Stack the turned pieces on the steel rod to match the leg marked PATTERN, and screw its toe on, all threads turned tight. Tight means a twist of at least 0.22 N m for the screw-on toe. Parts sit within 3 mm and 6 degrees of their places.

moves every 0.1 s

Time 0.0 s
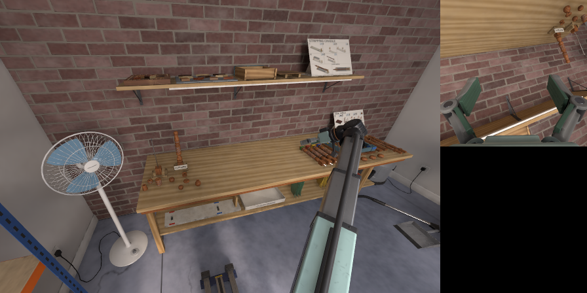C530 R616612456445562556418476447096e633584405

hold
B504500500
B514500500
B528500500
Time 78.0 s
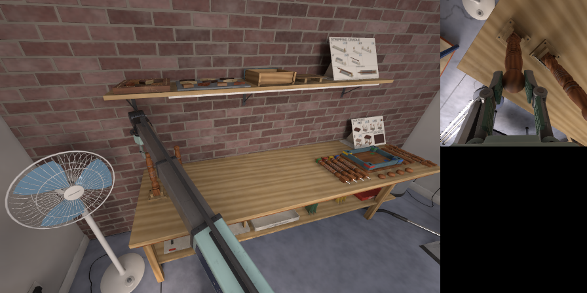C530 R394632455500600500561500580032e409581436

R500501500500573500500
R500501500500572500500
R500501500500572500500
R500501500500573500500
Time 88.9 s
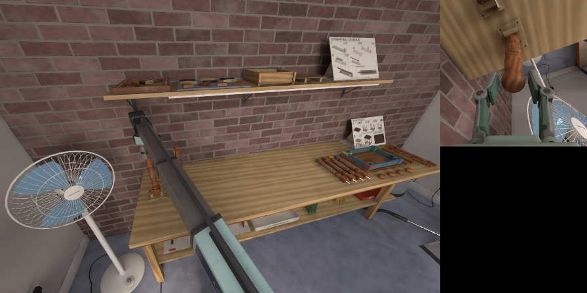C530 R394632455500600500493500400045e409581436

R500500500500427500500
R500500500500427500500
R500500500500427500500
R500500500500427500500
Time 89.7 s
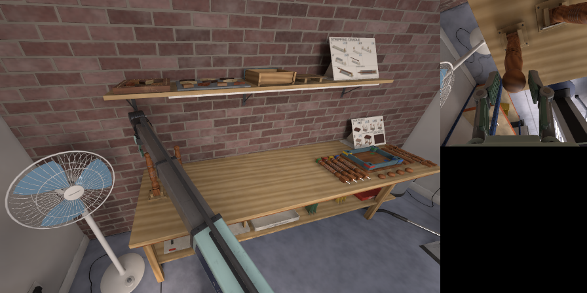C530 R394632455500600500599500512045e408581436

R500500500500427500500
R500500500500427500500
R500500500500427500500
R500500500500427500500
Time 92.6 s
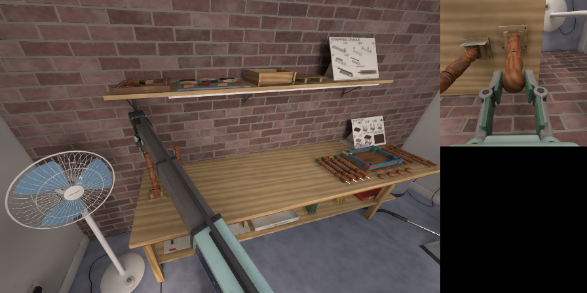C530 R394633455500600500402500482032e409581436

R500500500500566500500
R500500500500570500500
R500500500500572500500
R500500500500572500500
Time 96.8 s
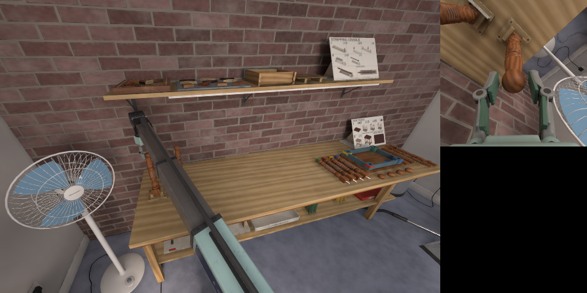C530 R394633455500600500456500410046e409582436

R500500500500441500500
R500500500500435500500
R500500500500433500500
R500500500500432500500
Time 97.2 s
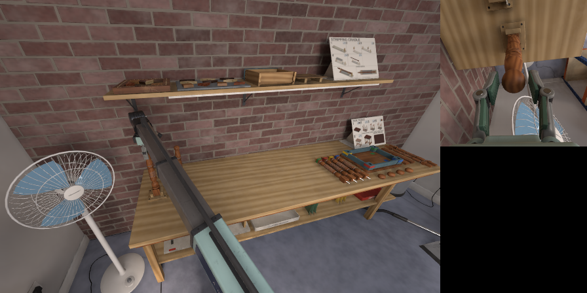C530 R394633455500600500527500404046e409582436

R500500500500432500500
R500500500500433500500
R500500500500433500500
R500500500500433500500
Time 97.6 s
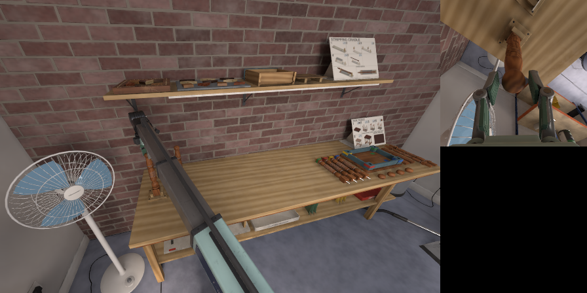C530 R394633455500600500586500450046e409582435

R500500500500432500500
R500500500500432500500
R500500500500432500500
R500500500500433500500
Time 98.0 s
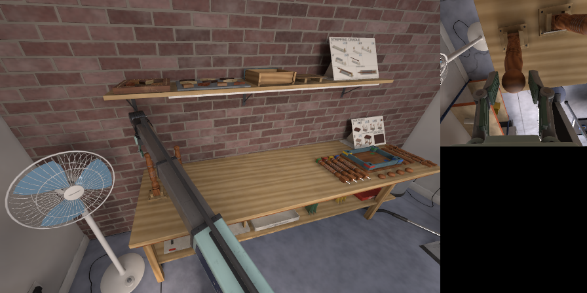C530 R394633455500600500597500524046e409582436

R500500500500433500500
R500500500500433500500
R500500500500432500500
R500500500500432500500
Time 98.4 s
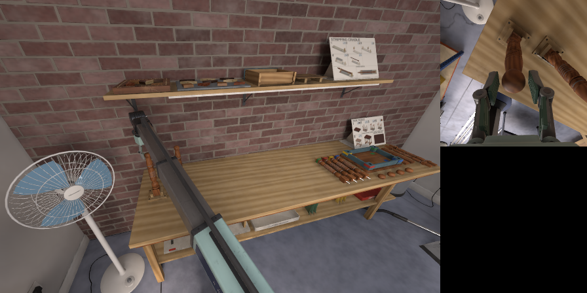C530 R394633455500600500553500585046e409582436

R500500500500432500500
R500500500501433500500
R500500500501433500500
R499500500501432500500
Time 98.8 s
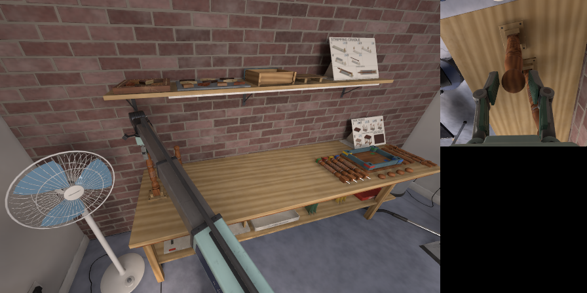C530 R394633455500600500480500598046e409582436

R499500500500432500500
R500500500500433500500
R500501500500441500500
R500500500500452500500
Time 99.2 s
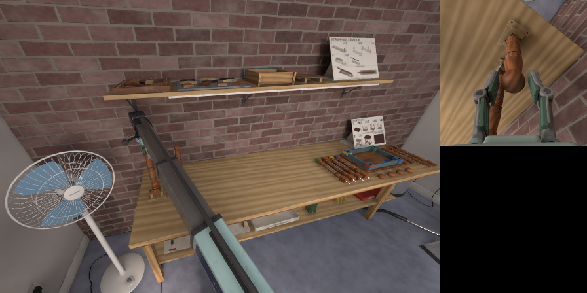C530 R394633455500600500420500560046e409582436

R500500500500469500500
hold
R500500500500494500500
R500500500500498500460
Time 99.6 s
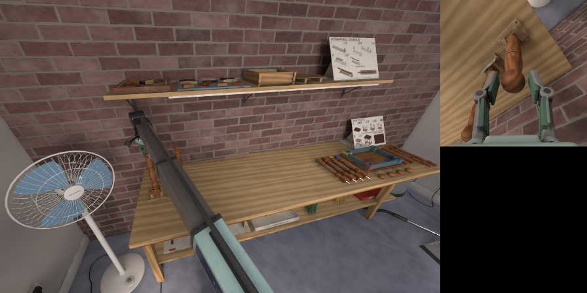C530 R394633455500600500409500542046e409582436

R500500500500499500460
R500500500500500500460
R500500500500500500464
R500500500500501500500
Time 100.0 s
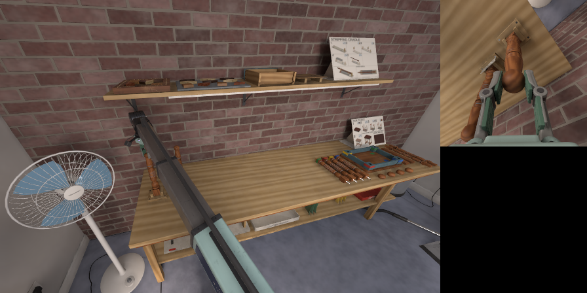C530 R394633455500600500409500542032e409582436

R500500500500509500500
R500500500500521500500
R500500500500538500500
R500501500500553500500
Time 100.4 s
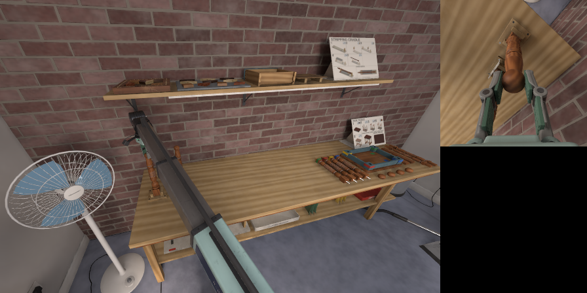C530 R394633455500600500424500565032e409582436

R500501500500563500500
R500501500500567500500
R500501500500569500500
R500501500500569500500
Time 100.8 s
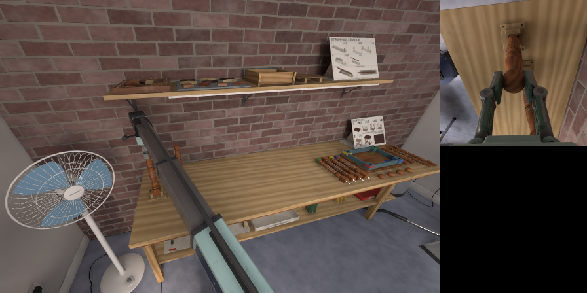C530 R394633455500600500489500599032e409582436

R500501500500570500500
R500501500500570500500
R500501500500570500500
R500501500500570500500
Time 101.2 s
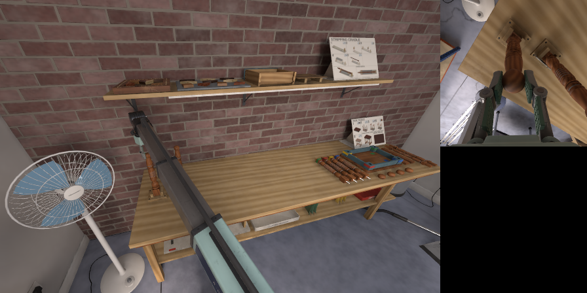C530 R394633455500600500563500578032e409582436

R500501500500570500500
R500501500500570500500
R500501500500570500500
R500501500500569500500
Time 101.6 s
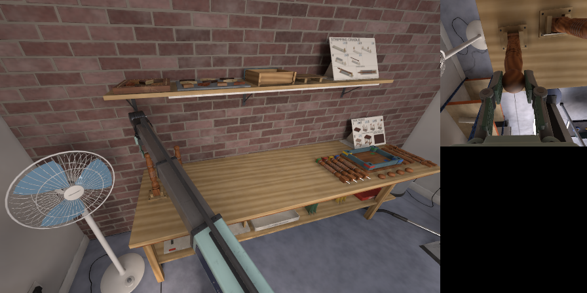C530 R394633455500600500600500510032e409582436

R500501500500569500500
R500501500500570500500
R500501500500570500500
R500501500500570500500
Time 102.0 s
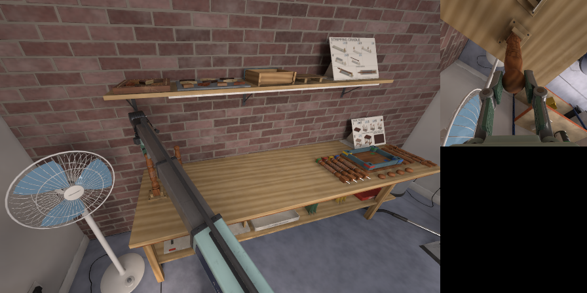C530 R394633455500600500583500444032e409582436

R500501500500565500500
R500501500500560500500
R500501500500552500500
R500501500500546500500
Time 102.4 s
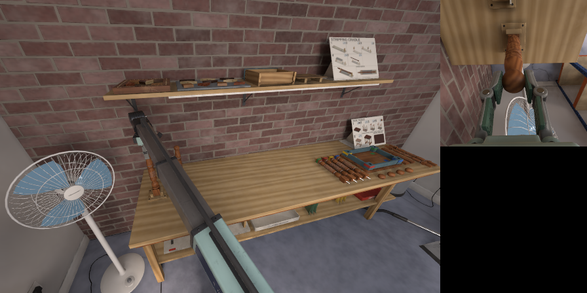C530 R394633455500600500521500402032e408582436

R500501500500539500500
R500500500500534501500
R500500500500528501500
R500500500500522500500
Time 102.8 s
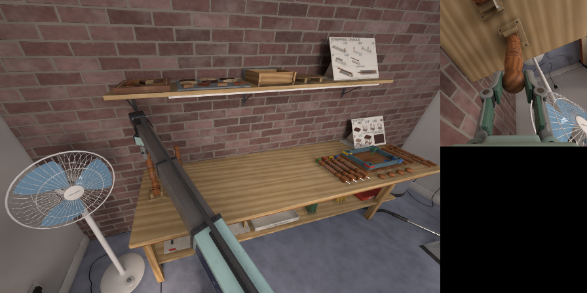C530 R394633455500600500485500401032e409582436

R500500500500515500500
hold
hold
hold
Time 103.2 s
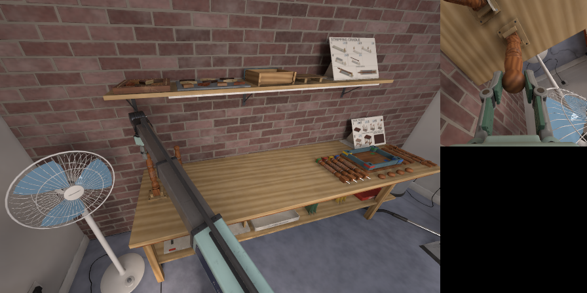C530 R394633455500600500476500403032e409582436

hold
R500500500500501500528
hold
hold
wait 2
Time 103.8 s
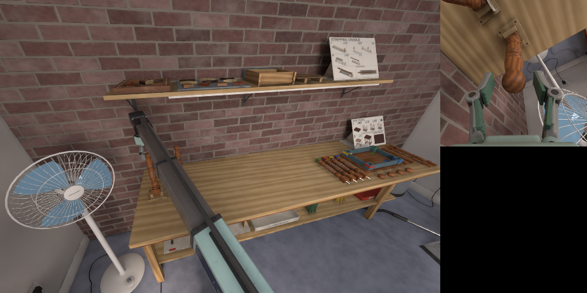C530 R394633455500600500475500403060e409582436

hold
R500497500
R500490500
R502482497
R507476490
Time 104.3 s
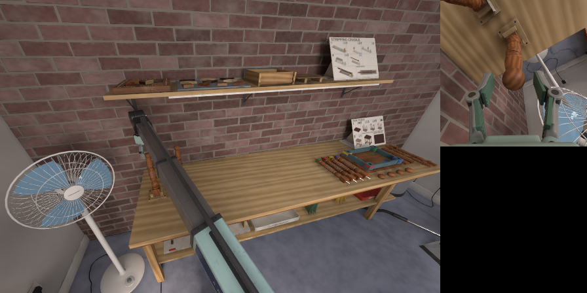C530 R394631455500600500475500403060e409580435

R515475479502500501500
R525479466505500504500
R531484458509500507500
R532487457513500510500
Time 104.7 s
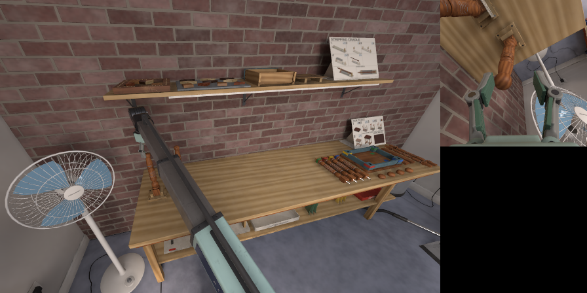C530 R401624446496600505475504403060e417574424

R529488461516500512500
R525489465517500512500
R522490471516500512500
R517492477513500509500
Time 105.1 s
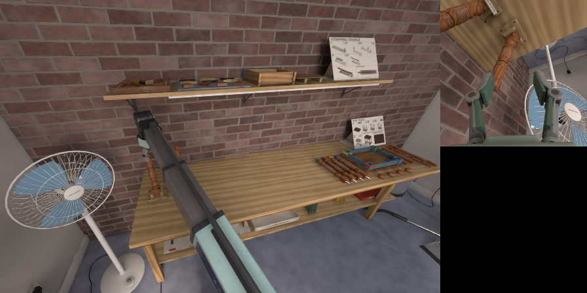C530 R410620434483596523474518405060e433573402

R512495484509500507500
hold
hold
hold
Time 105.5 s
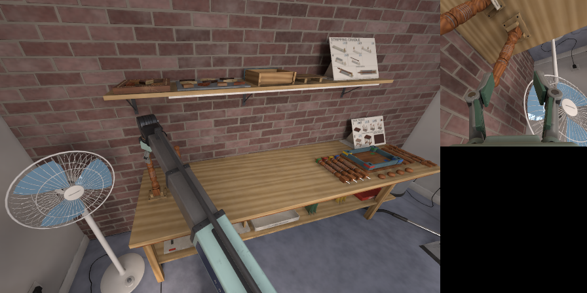C530 R413618430477593530473524407060e440574394

hold
R500499500
hold
hold
hold
